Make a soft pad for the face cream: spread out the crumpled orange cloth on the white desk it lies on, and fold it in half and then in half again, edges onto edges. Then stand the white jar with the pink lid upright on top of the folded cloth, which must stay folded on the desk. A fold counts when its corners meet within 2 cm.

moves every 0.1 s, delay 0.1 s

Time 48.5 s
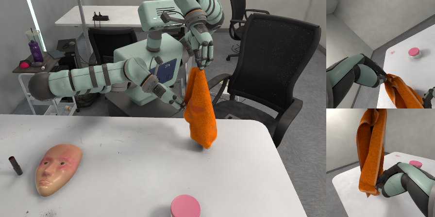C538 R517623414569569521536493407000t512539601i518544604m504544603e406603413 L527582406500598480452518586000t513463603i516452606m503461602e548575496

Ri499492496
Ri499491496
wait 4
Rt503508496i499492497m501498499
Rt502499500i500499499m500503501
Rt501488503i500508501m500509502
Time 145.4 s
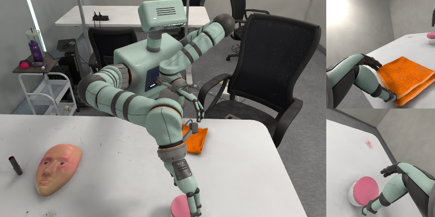C538 R514630330500600500539500408081t512490603i518589604m503590606e449598400 L523641421492581443411520541070t513502604i518419605m504419605e561581495

L508486513504505509500e530507514
L505493508
hold
L499498501500500500500
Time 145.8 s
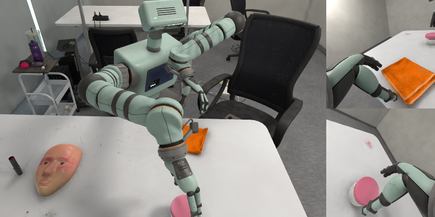C538 R515630330500600500539500408081t512490603i518589604m503590606e449598400 L526636425479583448412507547070t513502604i518419605m504419605e571581501

hold
hold
hold
R501497502 L501499502
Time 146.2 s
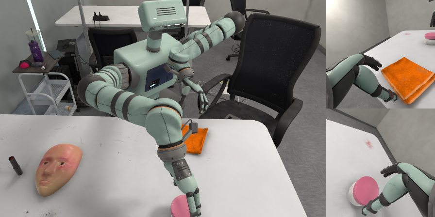C538 R514630330500600500539500408081t512490603i518589604m503590606e449598400 L526636425479583448412507547070t513502604i518419605m504419605e571581501

R501497502 L501499502
hold
hold
hold
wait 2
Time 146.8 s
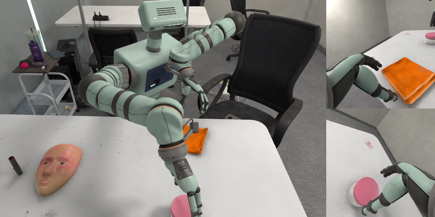C538 R515630330500600500539500408081t512490603i518589604m503590606e449598400 L526636425479583448412507547070t513502604i518419605m504419605e571581501

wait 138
R500499502 L501498503
R500503502 L504496506501502500500
R500509502 L508492511501504499500
R501515503 L514489518501505498500
R500519503 L518485523502507498500
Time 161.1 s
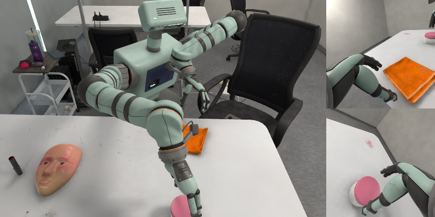C538 R515632330500600500539500408081t512490603i518589604m503590606e449598400 L528634427478583449413507549070t513502604i518419605m504419605e574581504

R500519503 L520484525502508498500
R500516502 L519485524502508498500
R500511502 L515488519502506498500
R500507502 L510491513502504498500
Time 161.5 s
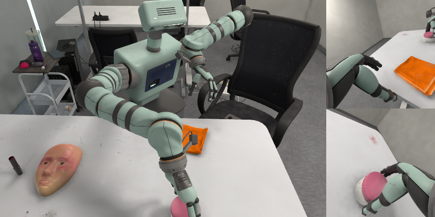C538 R515640331500600500539500408081t512490603i518589604m503590606e447601398 L535629436476585453419509558070t513502604i518419605m504419605e584579518

L505495507501502499500
R499499501 L501498503
hold
Rt500508502i500494501m500497500
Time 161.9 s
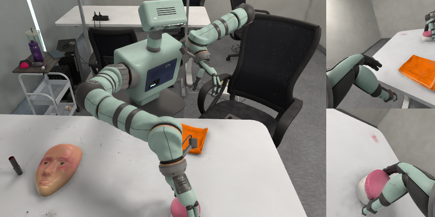C538 R515643330500600500539500408081t512490603i518589604m503590606e446602398 L539627441475586456422509562070t513502604i518419605m504419605e587579523

Rt500510502i500492501m500495500
Ri500493501
Rt500502500i500495500m500496500
Rt500499500i500501500m500496500
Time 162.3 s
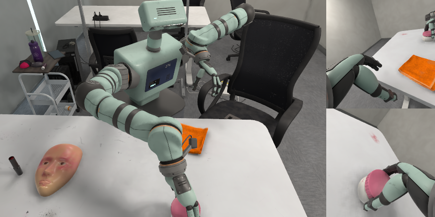C538 R515643330500600500539500408074t512497605i518582605m503586605e446602398 L539627441475586456422509562070t513502604i518419605m504419605e587579523

Ri500501500m500496500
Rm500496500
Rm500495500
hold
Rm500495500
Rt500506501i500496501m500499500
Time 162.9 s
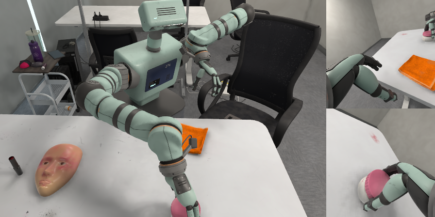C538 R515643330500600500539500408073t513495604i518583605m503579605e446602398 L539627441475586456422509562070t513502604i518419605m504419605e587579523

Rt501517502i499489502m500496500
Rt501528500i499482501m500493499
Rt501529499i499482500m500490499
Ri499482500m500489499
hold
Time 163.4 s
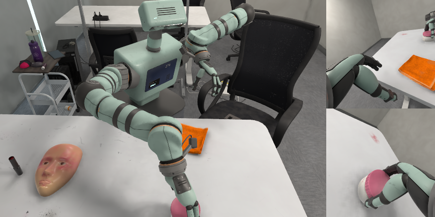C538 R515643330500600500539500408064t513502605i518579606m503578605e446602398 L539627441475586456422509562070t513502604i518419605m504419605e587579523

Rm501489499
Rt500525499
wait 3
L499498501
R499498501
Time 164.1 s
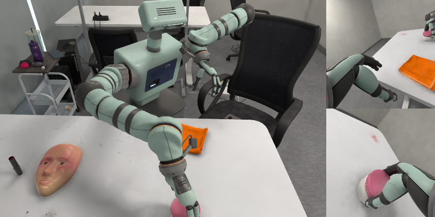C538 R515643330500600500539500408064t513502605i518578606m503578605e446602398 L539627441475586456422509562070t513502604i518419605m504419605e587579523

hold
hold
hold
R500494504
R500488506
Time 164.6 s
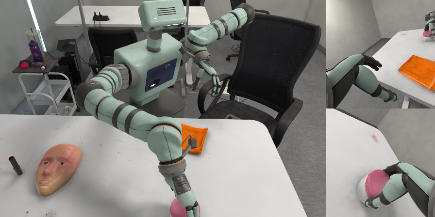C538 R515643330500600500539500408064t513502605i518578606m503578605e446602398 L538626441475586456422509562070t513502604i518419605m504419605e587579522

R500481510e501490504
R501477516
R503479526500499500500
R504484535
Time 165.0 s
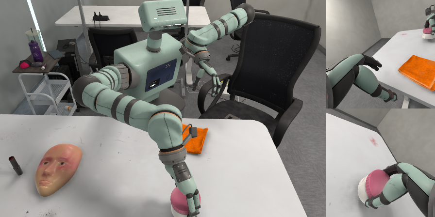C538 R515636335500600500539500408064t513502605i518578606m503578605e445598400 L538626440475586456422509562070t513502604i518419605m504419605e587579522

R504490542500498500500
R505495548500497500500
R506497551
R506497552501498501500
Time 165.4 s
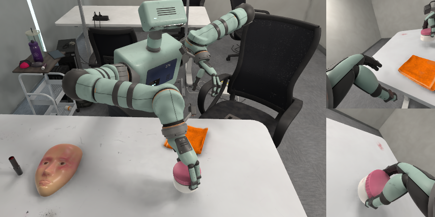C538 R517633354500600499542499409064t513502605i518578606m503578605e437594402 L538626441475586456422509562070t513502604i518419605m504419605e587579522

R506497552501497501500
R506498552
R506498552500498500500
R506498552500497500500e503488506
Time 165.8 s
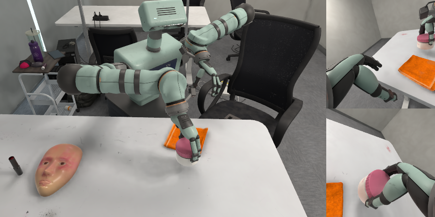C538 R519633376500600499545499411064t513502605i518578606m503578605e434591405 L538626441475586456422509562070t513502604i518419605m504419605e587579522

R506498550
R505499548501498500500
R505503540
R504505531501499500500
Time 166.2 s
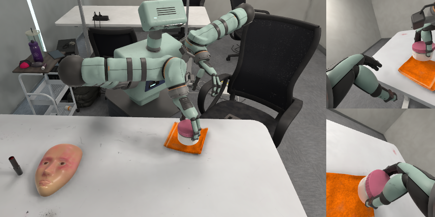C538 R521633396500600499548499412064t513502605i518578606m503578605e435586407 L538626441475586456422509562070t513502604i518419605m504419605e587579522

R502505520
R501504511
R500501506
hold
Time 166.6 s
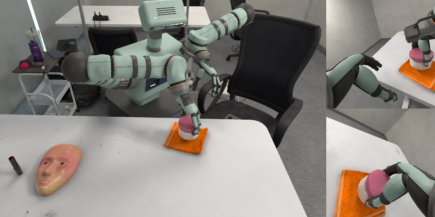C538 R522636404500600500548500412064t513502605i518578606m503578605e437585408 L538626441475586456422509562070t513502604i518419605m504419605e587579522

hold
R500498501t499524499i500483500
hold
hold
hold
